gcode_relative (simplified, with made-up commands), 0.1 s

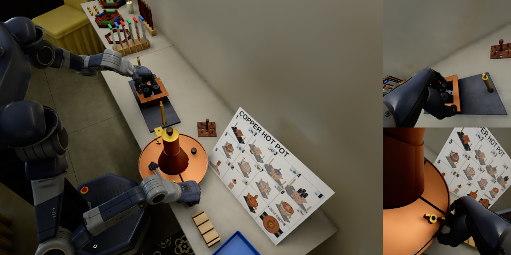R 425 -353 829, 2 0 -100, 100 0 2, 37, tips 15 11 124, 15 83 126, 7 43 74, -10 40 66, -22 39 60. L 437 155 957, 1 -1 -100, -93 -36 -1, 36, tips 15 -12 124, 15 -82 125, 7 -44 73, -10 -41 64, -22 -40 58. Base. Camera 287 -706 1741, 25 57 -79, 91 -41 -1

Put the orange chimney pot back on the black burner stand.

T1 G91 G1 X0.0 Y0.0 Z0.0 A0.0 B0.0 C0.0 S36.7
T2 G91 G1 X-10.0 Y-21.8 Z0.5 A0.2 B-0.4 C-2.9 S36.3
T2 M100 (little) 1.1 0.4 1.4
